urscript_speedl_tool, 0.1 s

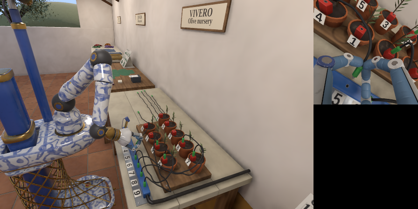R -71 577 709, 72 54 43, 51 1 -86, 2, tips 0 -14 133, 1 2 133, -9 6 132. Base. Camera 680, 1 45 89, 100 -3 0

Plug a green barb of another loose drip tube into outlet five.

speedl(in_tool([-0.041, 0.032, -0.017, -0.04, 0.05, 0.00]), a=5)
rq_move(255)
set_thumb([0.000, -0.010, 0.020])
set_index([0.020, 0.011, 0.025])
set_middle([-0.019, 0.010, 0.020])
set_base([0.000, 0.000, 0.00])
